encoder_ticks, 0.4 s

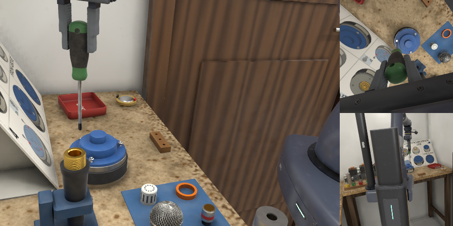R joints 7 36 70 0 74 88, 558 -64 242, 0 0 -100, -100 10 0, 33. Torso joints 518. Camera 401 496 392, -1 -91 -42, -99 -3 11
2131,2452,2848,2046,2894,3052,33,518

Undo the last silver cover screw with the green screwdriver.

2134,2463,2872,2046,2859,3048,23,518
